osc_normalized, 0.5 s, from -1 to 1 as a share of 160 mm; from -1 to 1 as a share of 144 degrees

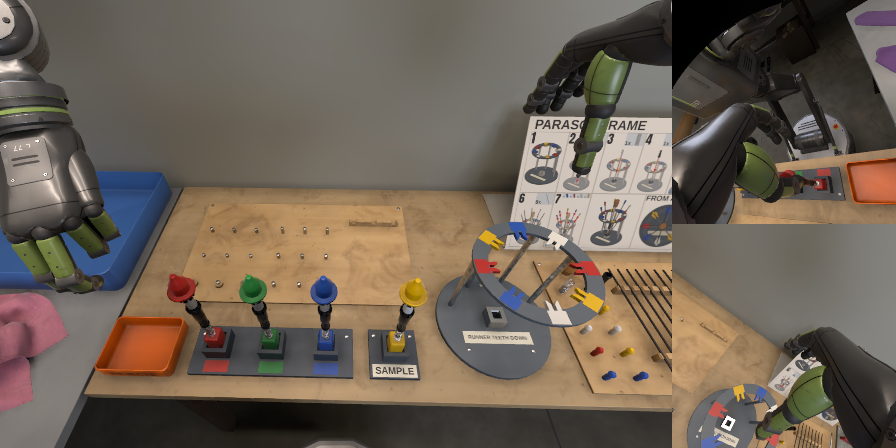R 423 -252 412, 0 0 -100, 100 0 0, 96, tips 15 -12 123, 21 106 124, 4 106 125, -13 107 122, -28 104 102. L 312 279 321, 0 0 -100, 94 34 0, 50, tips 15 -14 124, 24 -79 126, 6 -79 125, -10 -40 66, -22 -39 59. Base. Head 0 49. Camera 100 0 619, 66 0 -75, 0 -100 0

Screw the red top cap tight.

done
